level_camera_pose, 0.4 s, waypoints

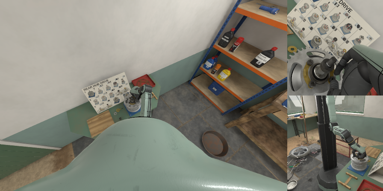R -78 843 504, 1 100 1, -74 0 67, 5, tips 23 39 129, 25 74 131, 8 52 83, -13 48 75. Base. Head -3 58. Camera 992, 0 85 53, 100 0 0
R480711376501600501426500567005t500500500i500500500m500500500r500500500 B500500500 E500500

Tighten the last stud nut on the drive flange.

R480712376500600500401500517005t500500499i499500499m500501506r500500505
